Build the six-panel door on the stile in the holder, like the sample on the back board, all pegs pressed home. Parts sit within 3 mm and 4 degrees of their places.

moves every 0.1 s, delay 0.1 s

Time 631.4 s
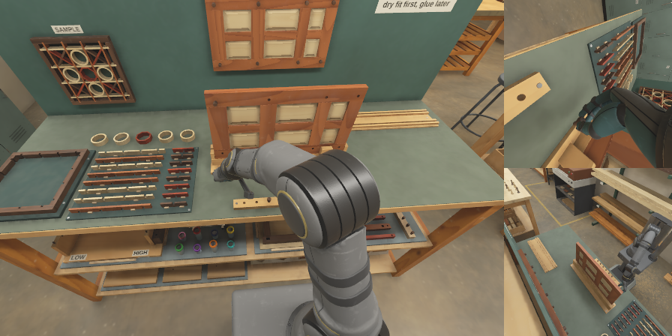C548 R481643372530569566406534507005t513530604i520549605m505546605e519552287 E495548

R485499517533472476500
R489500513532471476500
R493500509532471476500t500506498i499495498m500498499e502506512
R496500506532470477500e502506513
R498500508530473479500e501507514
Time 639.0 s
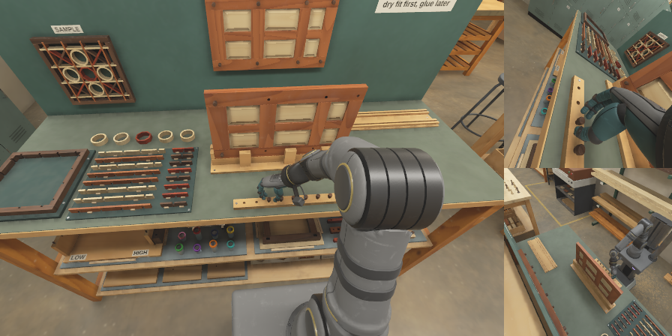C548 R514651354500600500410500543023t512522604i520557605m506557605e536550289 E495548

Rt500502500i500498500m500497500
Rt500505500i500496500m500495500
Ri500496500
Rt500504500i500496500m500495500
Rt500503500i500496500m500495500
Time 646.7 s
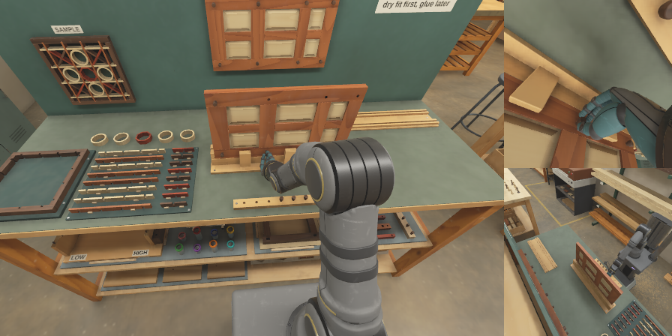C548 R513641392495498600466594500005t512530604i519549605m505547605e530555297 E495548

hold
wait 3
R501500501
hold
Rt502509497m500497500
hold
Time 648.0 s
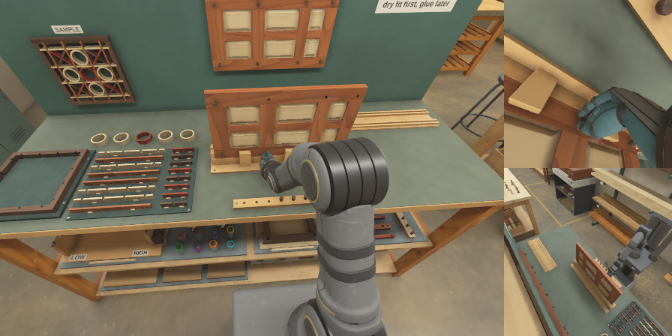C548 R513641392501498600465593502004t512531603i521548605m505546605e528555297 E495548

R500499507498503519500
R501499509498501520500
R501499508499500516500
hold
hold
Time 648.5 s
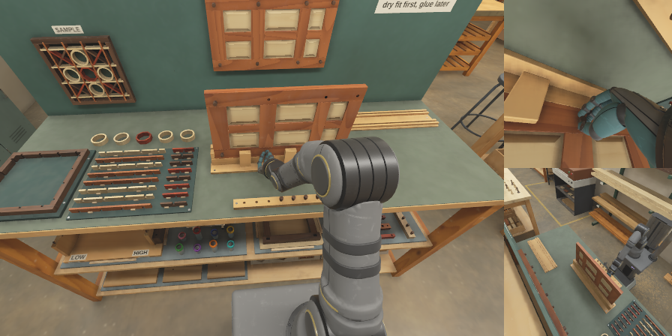C548 R513641395504500600445584502002t511532603i522548605m505545604e533556300 E495548

R501500503
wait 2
R501500501t502507498i498496498m500498499
R501500500t500501500i500500501m500499500
R501500499t500499500i500501500m500501500
R501500498t500499500i500501500m500502500
R502500491t500498499i500502499
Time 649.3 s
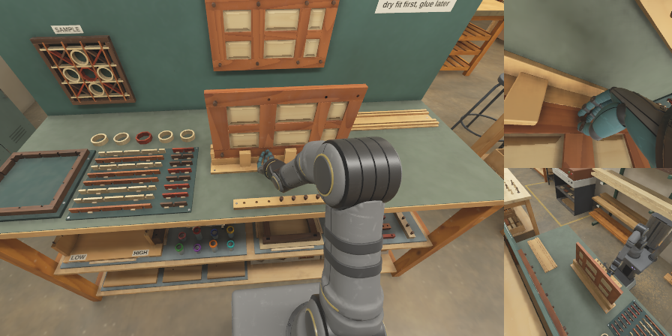C548 R513641394504500600444583502006t511530604i522549606m505547605e534556299 E495548

R502500483499502501500t500498500i500503500m500503500
R502499479492509506500t501492501i500508500m500510500
R501497481485518513500t501493501i499507500m500511500
R500497485479526519500m500507500
R500497488475530523500i499501500
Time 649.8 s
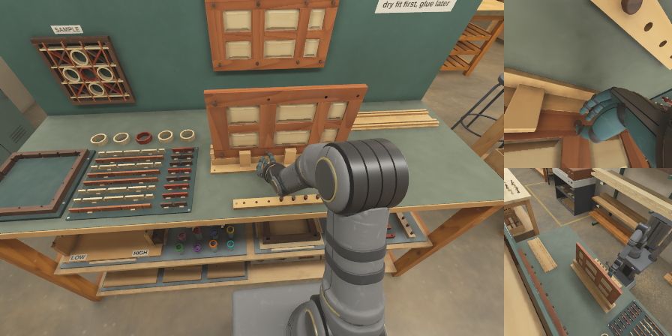C548 R513641388514510598438579501022t512523604i521557605m505557605e532553293 E495548

R501496489472532525500t501499500i499500500
R502495488471532526500
R504495484470531527500
R506495480469529527500
R510495476469528528500
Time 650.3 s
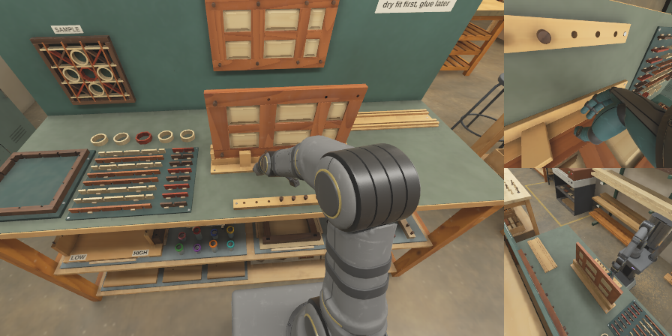C548 R515641381542558570415552508024t513522604i520558605m505558605e532550288 E495548

R512495473469527529500e508497494
R514494469470526531500
R516492465471526532500
R518491461472525534500
R519492458473524534500
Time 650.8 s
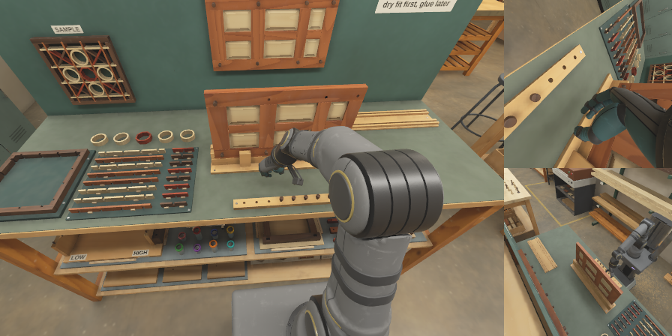C548 R520640368530591529406524524024t513522604i520558605m505558605e536549285 E495548

R517502463478520529500
R513514472484515522500
R508520483490509514500
R505520492
hold
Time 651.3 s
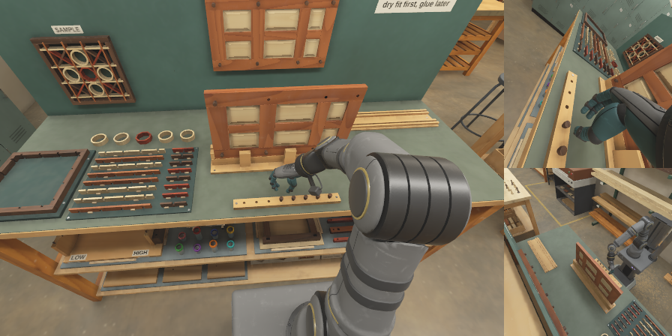C548 R524643356501600501410501543024t513522604i520558605m505558605e539549286 E495548

R501507499
hold
hold
hold
hold
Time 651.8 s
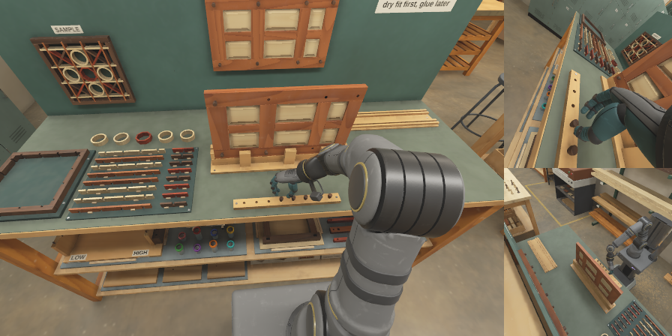C548 R524646355500600500410500543024t513522604i520558605m505558605e540550287 E495548

hold
R501506501
R501512500
R501516500
R500515500
R500510500
hold
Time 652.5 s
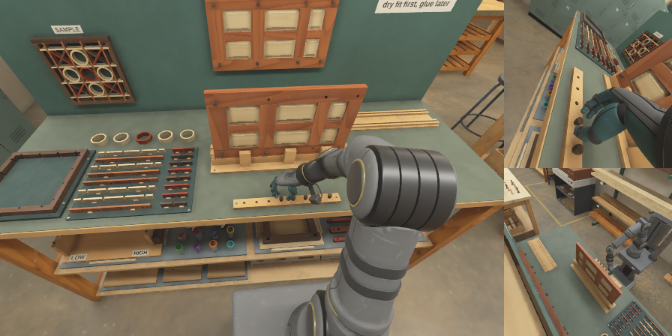C548 R524650355500600500410500543024t513522604i520558605m505558605e540551290 E495548

hold
Rt500502500i500498500m500498500
Rt500504500i500496500m500496500
Ri500496500m500496500
Rt500503500i500496500m500496500
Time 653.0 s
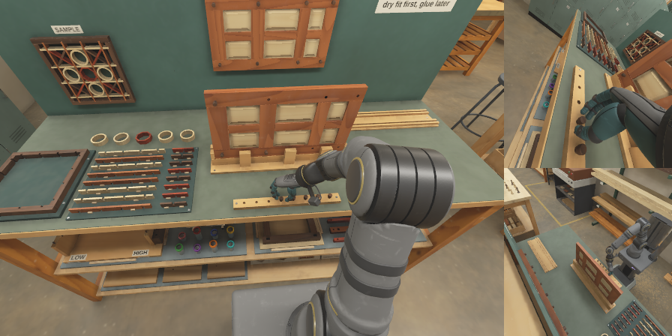C548 R524651355500600500410500543017t513525604i520554605m505555605e540551290 E495548

Rt500503500i500496500m500496500
Ri500495500m500496500
Rt500503500i500495500m500496500
Rt500503500i500495500m500496500
Rt500503500i500495500m500496500
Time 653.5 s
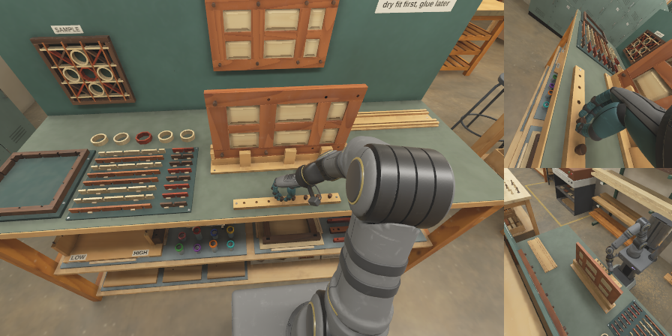C548 R524651355500600500410500543008t513528604i520548606m505549605e540551290 E495548

Rt500499500i499500500
Rt500503499i499498499m500499499
Rt501508497i499497498m500498498
Rt501510497i499496498
Rt500507498i499497499
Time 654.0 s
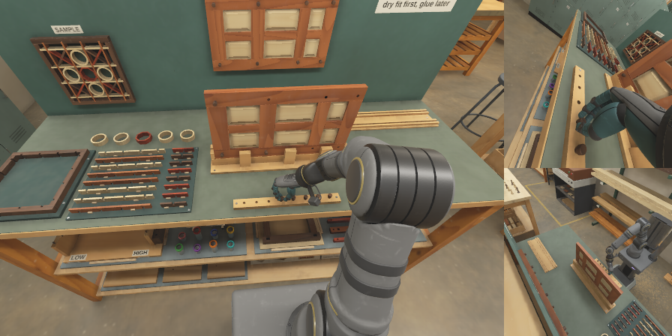C548 R524651355500600500410500543006t513529604i520547605m505549605e540551290 E495548

Ri499496499m500497499
hold
hold
R501491501t501507498
R500481502501500498500
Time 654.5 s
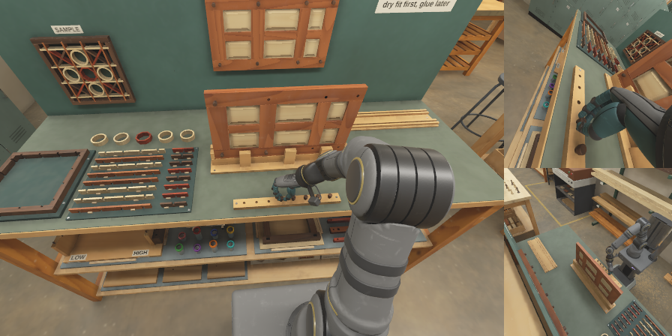C548 R524651355500600500410500543006t513529604i520547605m505549605e540551290 E495548

R495465511506500491500m500496498
R490454520511499483500
R485448530517498476500
R483447534521498472500
R483448536526498471500
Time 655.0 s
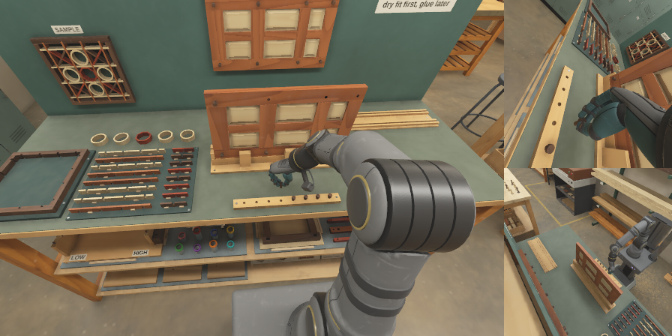C548 R521633364526595517411516543006t513529604i520547605m505548605e536547279 E495548

R485448534531497473500
R490448529537495477500t501508497i499495498
R496450524541494482500t501509497m500496498
R500455518542492487500
R503460513541490491500
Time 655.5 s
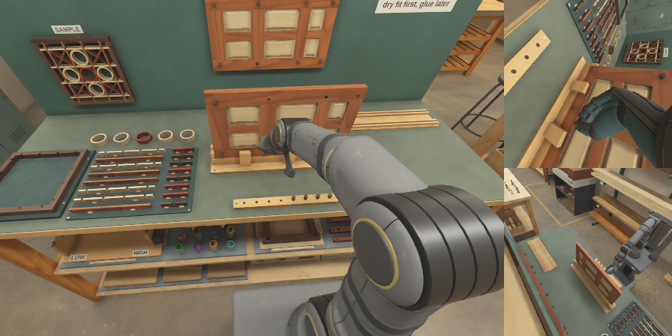C548 R519614375546568557414519547005t513530604i520547605m506548605e536545268 E495548

R504463510540487493500
R505464508540484495500
R502465508537479497500
R498467507533474499500
R492470507527468500500
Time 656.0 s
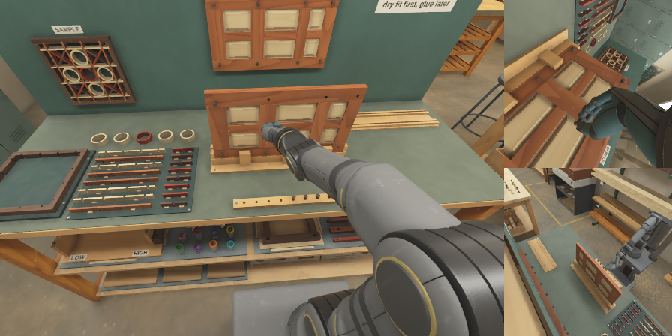C548 R519597381529522593404502529005t513530604i520547605m506548605e538545262 E495548

R488475508522466500500
R488481515516469499500
R490487521511476499500
R493493523506484499500
R496497519503492500500
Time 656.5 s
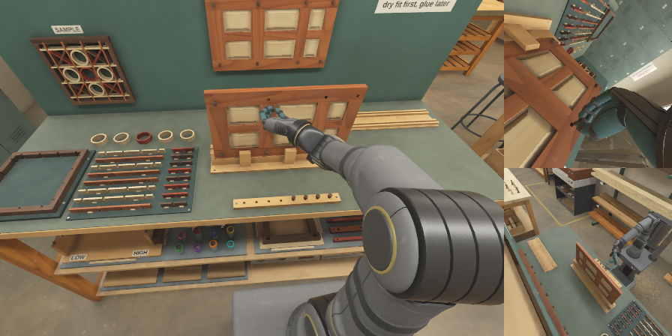C548 R514590386496504600400500496005t513530604i520547605m506548605e537546273 E495548

R498498512
R500499506
hold
hold
hold
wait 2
